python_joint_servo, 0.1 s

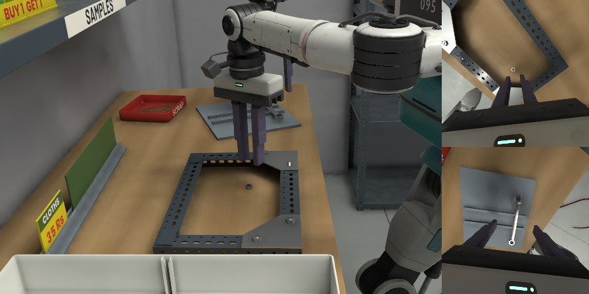R joints 113 84 -110 120 -85 93 121, 345 -389 69, -3 0 -100, -100 -7 3, 102. L joints 91 5 -88 75 -90 93 -71, 483 -23 63, 0 0 -100, 63 -78 0, 26. Torso joints 331. Base. Camera 677 832 478, -14 -90 -41, -98 19 -7
right.servo_j([1.977, 1.472, -1.922, 2.100, -1.490, 1.621, 2.121])
right.gripper.move(0.102)
left.servo_j([1.581, 0.092, -1.533, 1.308, -1.573, 1.615, -1.244])
left.gripper.move(0.026)
torso.move(0.331)
base.move(0.000, 0.000, 0.000)

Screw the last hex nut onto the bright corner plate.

left.servo_j([1.573, 0.116, -1.537, 1.297, -1.579, 1.608, -0.965])
